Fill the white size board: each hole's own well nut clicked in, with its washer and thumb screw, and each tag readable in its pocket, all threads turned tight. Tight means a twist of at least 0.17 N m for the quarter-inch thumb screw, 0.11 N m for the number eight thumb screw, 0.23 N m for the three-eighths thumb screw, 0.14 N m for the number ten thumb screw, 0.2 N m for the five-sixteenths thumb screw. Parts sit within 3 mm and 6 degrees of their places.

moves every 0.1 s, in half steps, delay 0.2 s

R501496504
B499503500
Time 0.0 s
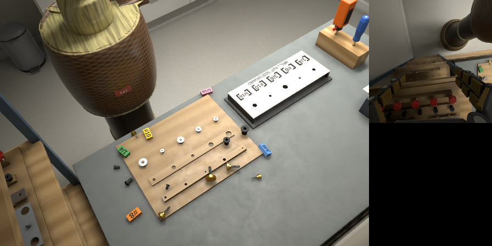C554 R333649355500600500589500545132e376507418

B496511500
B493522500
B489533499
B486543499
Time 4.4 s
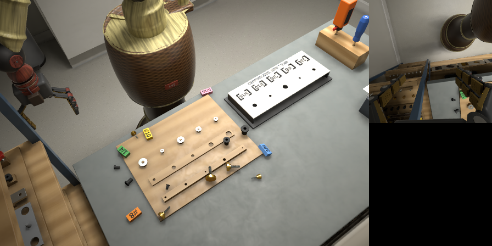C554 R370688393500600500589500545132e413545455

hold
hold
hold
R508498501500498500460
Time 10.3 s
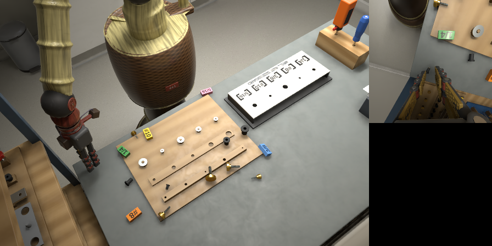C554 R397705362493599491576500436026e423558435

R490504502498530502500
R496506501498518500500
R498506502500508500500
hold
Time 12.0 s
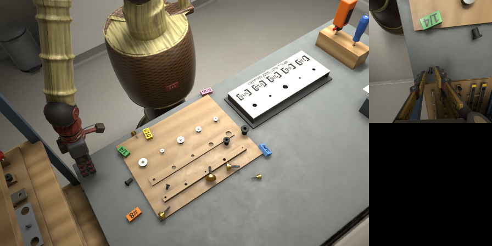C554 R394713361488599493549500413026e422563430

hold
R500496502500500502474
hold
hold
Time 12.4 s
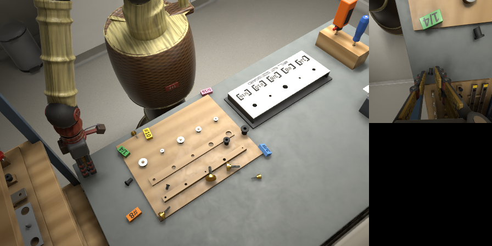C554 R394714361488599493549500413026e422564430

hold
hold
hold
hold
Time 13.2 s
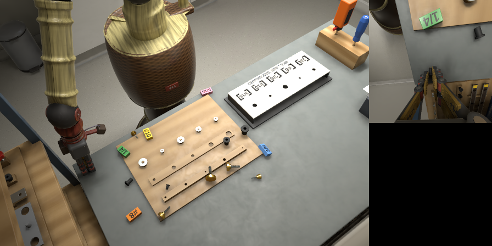C554 R394714361487599493549500413010e422564430

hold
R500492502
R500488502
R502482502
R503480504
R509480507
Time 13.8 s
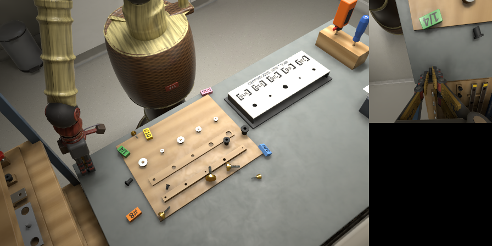C554 R394713361487599493549500413010e422564430

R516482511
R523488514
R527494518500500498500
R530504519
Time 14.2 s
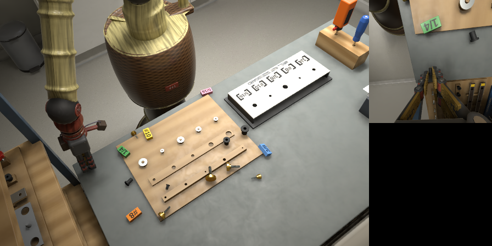C554 R396710362487599493549500413010e423562432

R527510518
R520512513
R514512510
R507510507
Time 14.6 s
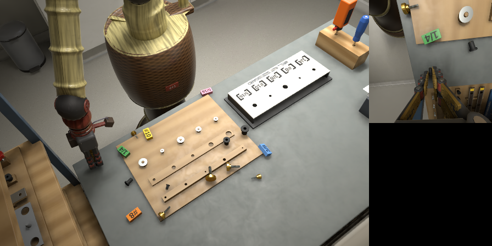C554 R401711365488599493549500413010e426560433

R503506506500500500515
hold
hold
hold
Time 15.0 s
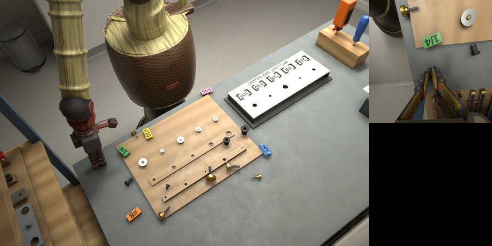C554 R402714366488599493549500413010e426562432

hold
hold
hold
hold
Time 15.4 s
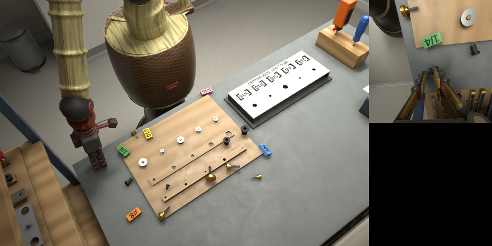C554 R402714366488599493549500413025e426562432

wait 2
R500494502
R500490502
R500484502
R503480504500498500506
R503478504500494500500
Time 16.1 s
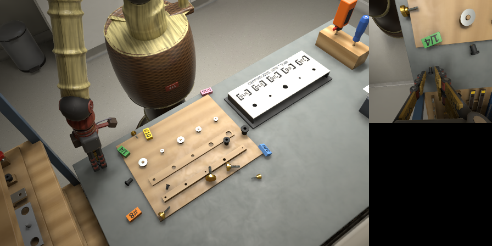C554 R402713366488599493549500413025e426561433

R503476504500490500500
R500478502502480498500
R500480502502468498500
R500486502504456497500
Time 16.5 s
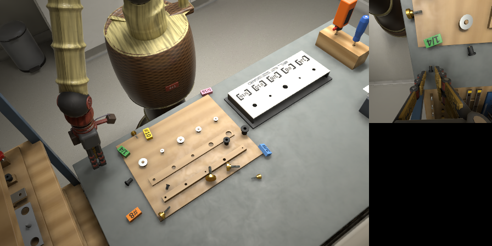C554 R403709366489599493553500415027e427559435

R503488504504444497500
R503490504503436495500
R503490506503430495500
R501492504506428497500
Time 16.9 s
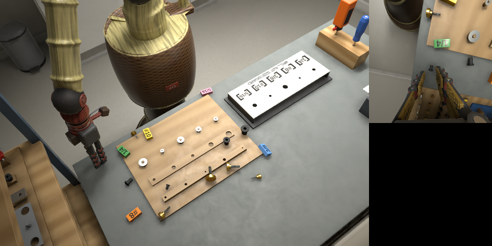C554 R403707366493599492578501437031e426557436

R501494504506426499500
R503494504506426499500
R503494506506426499500
R503494506506428499500
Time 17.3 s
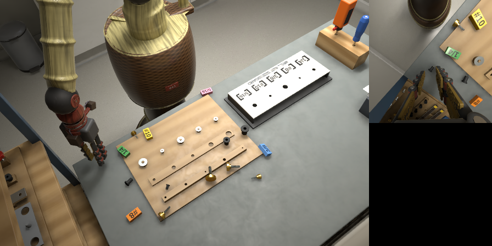C554 R403706366498600494599501483031e424557436

R501494506506432501500
R501498504504440501500
R500502502502450502500
R500504502502462502500
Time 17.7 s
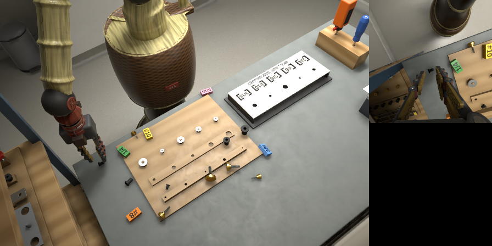C554 R403706367500600498595500531031e423557435

R501504504502474502500
R503506504500486500500
R503506504500494500500
hold
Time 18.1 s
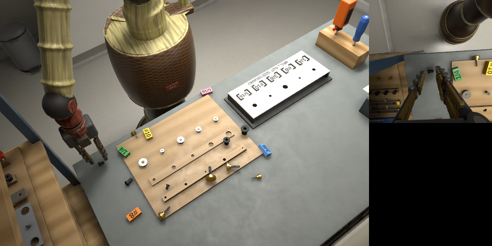C554 R403707367500600500585500553031e423558434

hold
R500496502
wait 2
R500500502
R500506502
R500512502500502500500
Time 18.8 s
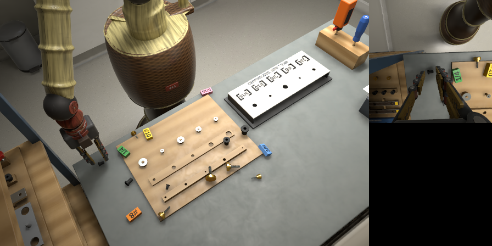C554 R403708367500600500584500555031e423559433

R500516502
R501516504
R501516504
R500512502
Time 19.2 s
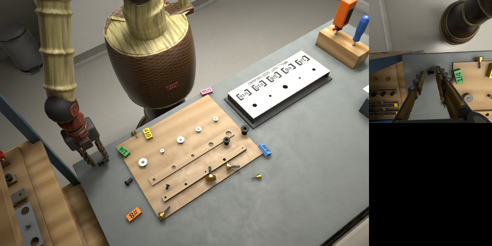C554 R403711367500600500584500554031e423561431

R500508502
R500502502
hold
hold
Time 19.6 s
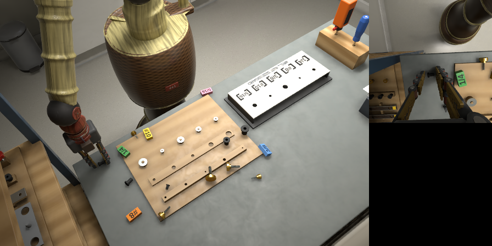C554 R403714367500600500584500554031e422563430

R501496504500500500468
hold
hold
hold
hold
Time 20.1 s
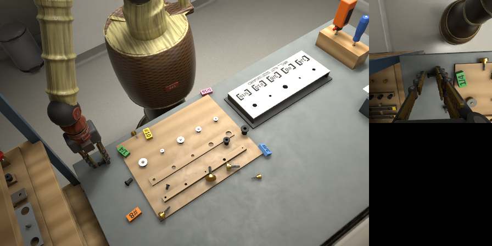C554 R403714367500600500584500554031e422563430

hold
hold
hold
hold
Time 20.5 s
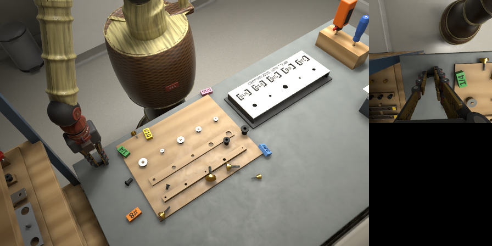C554 R403714367500600500584500554020e422563430

hold
R500494502
R500490502
R500484502
R502480502
